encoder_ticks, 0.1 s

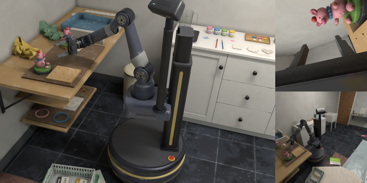R joints 19 29 95 103 64 -32, 611 18 151, 73 68 -7, -10 0 -100, 70. Torso joints 292. Base. Camera -21 1722 1095, 6 -82 -57, -99 -10 5
2264,2374,3133,3221,2781,1680,70,292,0,0,2048

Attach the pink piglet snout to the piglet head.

2283,2328,3162,3199,2794,1704,70,292,0,0,2048
